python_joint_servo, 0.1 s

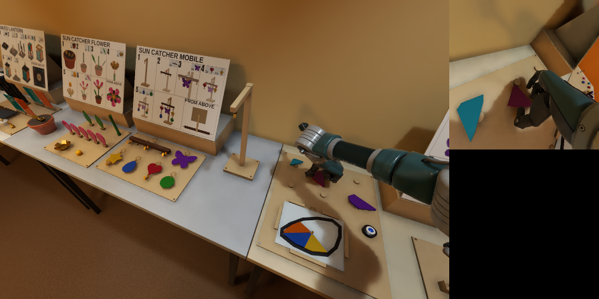R joints 89 17 -115 68 -114 84 -57, 658 -126 13, 0 1 -100, 42 -91 -1, 30, tips 16 16 107, 16 79 108, 7 43 75, -10 40 66, -21 39 59. Torso joints 614. Base. Camera 130 30 573, 65 28 -70, 40 -92 0
arm.servo_j([1.556, 0.299, -2.003, 1.186, -1.987, 1.472, -0.990])
arm.gripper.move(0.030)
arm.move_thumb(0.016, 0.016, 0.107)
arm.move_index(0.016, 0.079, 0.108)
arm.move_middle(0.007, 0.043, 0.075)
arm.move_ring(-0.010, 0.040, 0.066)
arm.move_little(-0.021, 0.039, 0.059)
torso.move(0.614)
base.move(0.000, 0.000, 0.000)

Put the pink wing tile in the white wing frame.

arm.servo_j([1.552, 0.297, -2.005, 1.185, -1.989, 1.469, -0.986])
arm.move_index(0.016, 0.078, 0.108)
arm.move_ring(-0.010, 0.041, 0.066)
